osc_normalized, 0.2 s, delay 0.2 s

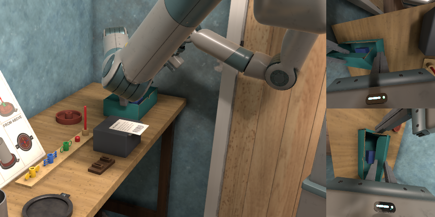R 668 -145 129, 60 26 -76, 70 30 65, 24. L 638 -30 74, 15 -32 -93, -40 85 -36, 1. Base. Camera -275 876 575, 58 -72 -37, -76 -65 6

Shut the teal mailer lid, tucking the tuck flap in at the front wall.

[-0.028, -0.009, -0.045, 0.008, -0.025, 0.000, 0.56, 0.000, 0.000, 0.000, 0.000, 0.000, 0.000, 0.92, 0.000, 0.000, 0.000]
